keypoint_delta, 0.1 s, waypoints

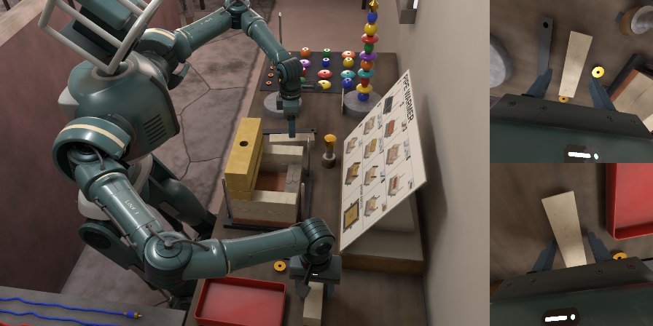R 84 941 563, 0 100 1, -98 0 19, 60. L 76 890 1128, 1 100 0, -6 0 -100, 69. Base. Camera 955, -6 68 73, 100 9 0

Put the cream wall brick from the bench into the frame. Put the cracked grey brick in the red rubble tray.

R500490501500499498500499498 L500500500 B500500500
